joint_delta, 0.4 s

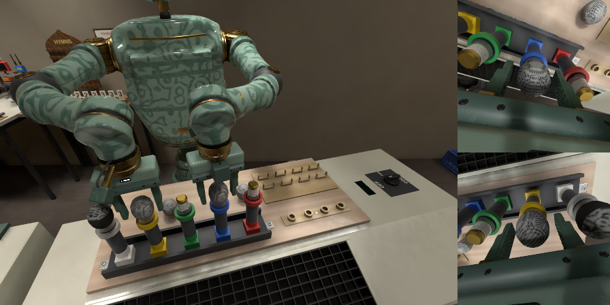R joints 89 17 -86 65 120 -110 80, 567 -112 168, 0 0 -100, 6 -100 0, 63. L joints 81 7 -69 58 111 -123 -83, 566 59 167, -1 0 -100, -12 99 0, 63. Torso joints 408. Base. Camera 902 18 523, -80 17 -58, 23 97 -4

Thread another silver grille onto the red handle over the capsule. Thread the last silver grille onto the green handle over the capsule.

R510500528508518450336500 L529506449498532532898500 B500500500
